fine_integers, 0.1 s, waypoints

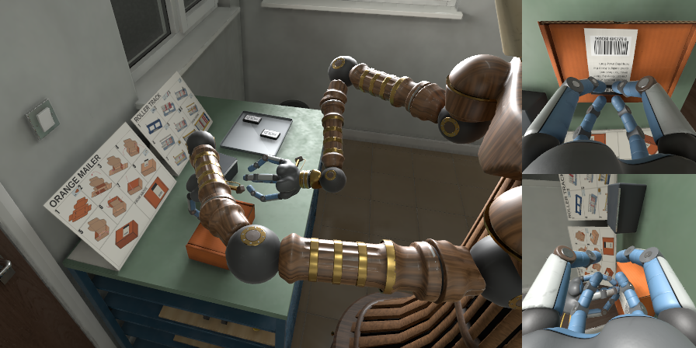R 679 -181 948, 97 -7 -25, -12 72 -68, 44, tips 0 -32 178, 32 0 179, 0 32 179, -32 0 179. L 775 -29 908, 0 0 -100, -65 76 0, 23, tips 0 22 177, 21 0 177, 0 -21 177, -21 0 177. Base. Camera 410 681 1783, 20 -72 -67, -97 -25 -2
67885,-18110,94847,-6482,17478,-5998,4448,0,-3234,17847,3202,-9,17906,-9,3174,17914,-3191,44,17897,77496,-2853,90783,-10906,29433,61,2342,0,2165,17749,2105,2,17737,-12,-2137,17707,-2091,-25,17719,0,0,0

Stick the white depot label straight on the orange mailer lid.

69508,-21767,95049,-6573,17710,-5931,4481,0,-3229,17898,3251,-9,17902,-8,3199,17912,-3217,43,17896,77464,-2814,90541,-10929,29454,65,2691,0,2319,17846,2261,0,17843,-12,-2374,17809,-2337,-8,17824,40,43,-2
